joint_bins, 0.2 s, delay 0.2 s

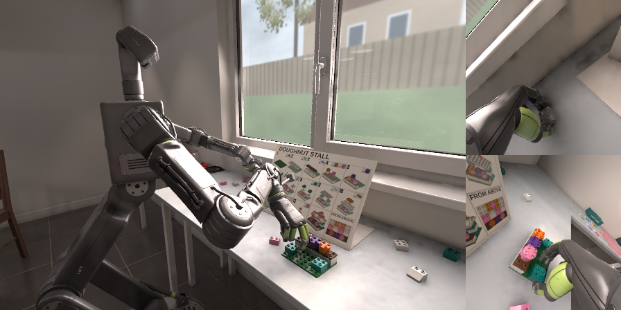R joints 35 47 -52 110 22 -114 116, 430 -327 800, 0 0 -100, 26 -97 1, 40, tips 15 18 124, 24 73 125, 7 73 125, -10 41 58, -22 41 52. L joints 64 33 -86 87 32 -70 81, 574 163 784, -1 0 -100, -96 -27 1, 33, tips 15 -24 125, 23 -73 125, 6 -71 125, -10 -40 66, -21 -39 59. Torso joints 407. Base. Camera 31 -882 1234, 35 91 -22, 93 -36 -3

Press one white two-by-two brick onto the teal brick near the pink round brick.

128 128 128 129 128 128 128 107 128 129 128 128 128 128 128 128 128 128 128 129 128 128 129 128 128 128 128 128 128 128 37 128 131 127 128 130 128 128 125 128 128 128 128 128 128 128 128 128 128 128
